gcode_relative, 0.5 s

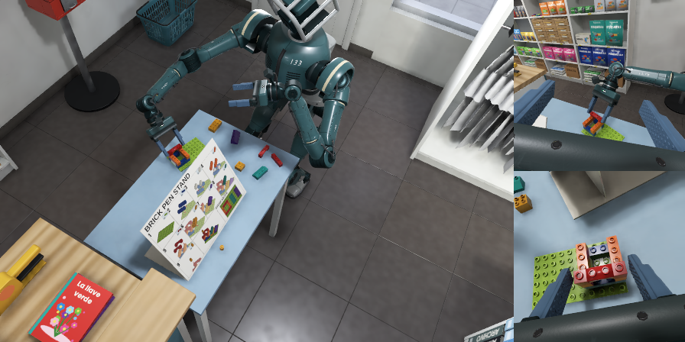R 629 -132 65, 5 71 -70, 100 -7 0, 72. L 446 32 363, 63 -75 -20, -77 -56 -31, 110. Base. Camera 1188 724 1447, -43 -33 -84, -66 75 5

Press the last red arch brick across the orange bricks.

T1 G91 G1 X-26.4 Y26.3 Z49.2 A0.7 B0.2 C1.5 S75.3
